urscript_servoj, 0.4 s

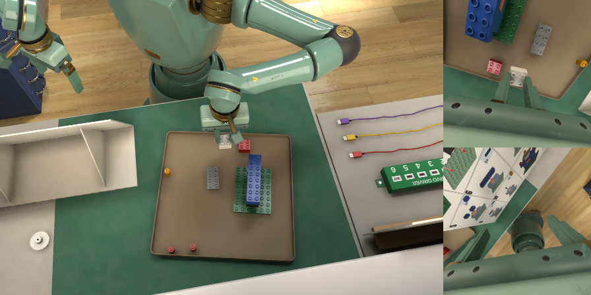R joints 133 13 -100 94 -95 103 -134, 475 -5 218, 0 0 -100, 0 -100 0, 110. L joints 114 96 -97 135 127 -111 112, 355 392 92, 1 -1 -100, 59 -81 1, 24. Torso joints 199. Base. Camera 790 671 978, -40 -27 -88, -52 86 -2
servoj([2.3222, 0.2193, -1.7388, 1.6383, -1.6583, 1.8021, -2.3457]) # right
rq_move(0) # right
servoj([1.9897, 1.6676, -1.6904, 2.3614, 2.2131, -1.9402, 1.9547]) # left
rq_move(198) # left
set_torso([0.199])
set_base([0.000, 0.000, 0.0000])

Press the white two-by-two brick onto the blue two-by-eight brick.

servoj([2.0159, 1.6420, -1.5596, 2.0550, 2.4096, -2.1711, 1.7036]) # left
rq_move(255) # left
set_base([0.000, 0.000, 0.0001])
